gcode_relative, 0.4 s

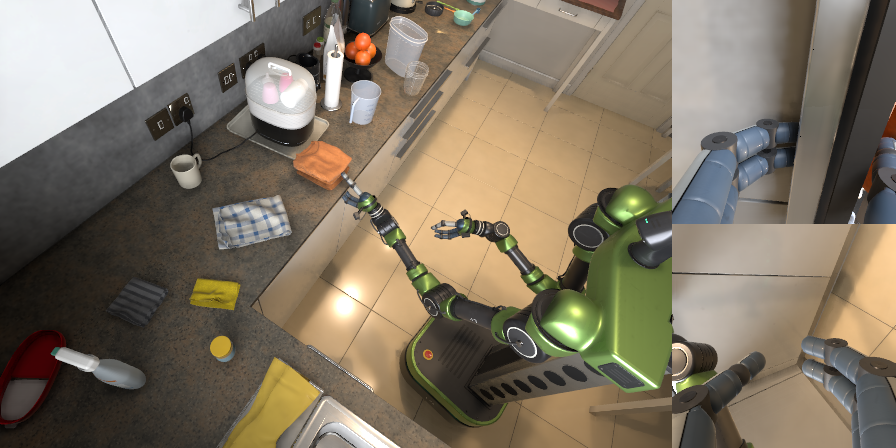R 468 -130 721, 70 43 -57, -44 -37 -82, 32, tips 0 -25 146, 12 24 146, -12 23 147. L 834 94 856, 98 18 -3, 3 0 100, 64, tips 0 89 139, 12 8 133, -12 8 133. Base. Camera 346 778 1903, 31 -44 -84, -73 -68 9

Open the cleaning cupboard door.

T1 G91 G1 X0.0 Y0.0 Z0.0 A0.0 B0.0 C0.0 S31.8
T2 G91 G1 X-0.4 Y-0.5 Z5.1 A0.0 B0.0 C0.0 S61.1
T2 M100 (thumb) 0.0 -1.0 0.7
